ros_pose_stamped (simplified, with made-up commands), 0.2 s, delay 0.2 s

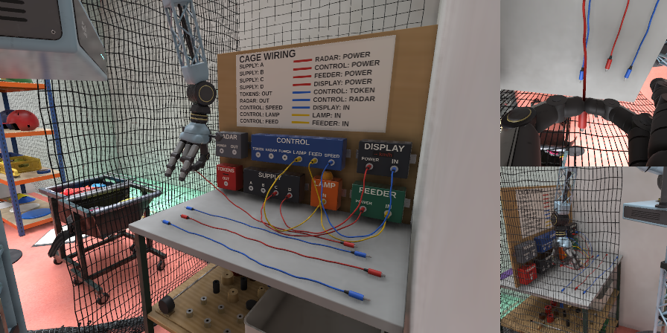R 408 486 163, -12 6 -99, -75 -66 5, 0, tips 0 -11 158, 30 103 173, 0 10 160, -30 101 173. Base. Camera 228 -478 390, 38 90 -22, 92 -39 0
pose: {position: {x: 0.4077, y: 0.4857, z: 0.1628}, orientation: {x: -0.908, y: 0.414, z: 0.069, w: 0.003}}
gripper: {position: 0.0000}
thumb: {thumb_x: 0.0000, thumb_y: -0.0109, thumb_z: 0.1578}
index: {index_x: 0.0303, index_y: 0.1032, index_z: 0.1727}
middle: {middle_x: 0.0000, middle_y: 0.0097, middle_z: 0.1599}
ring: {ring_x: -0.0303, ring_y: 0.1014, ring_z: 0.1735}
base: {forward: 0.0000, left: 0.0000, turn_left: 0.000}

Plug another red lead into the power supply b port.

pose: {position: {x: 0.3795, y: 0.4758, z: 0.2641}, orientation: {x: -0.874, y: 0.483, z: 0.062, w: 0.006}}
gripper: {position: 0.0002}
thumb: {thumb_x: 0.0000, thumb_y: 0.0014, thumb_z: 0.1499}
index: {index_x: 0.0303, index_y: 0.0983, index_z: 0.1751}
middle: {middle_x: 0.0000, middle_y: -0.0082, middle_z: 0.1480}
ring: {ring_x: -0.0303, ring_y: 0.0959, ring_z: 0.1756}
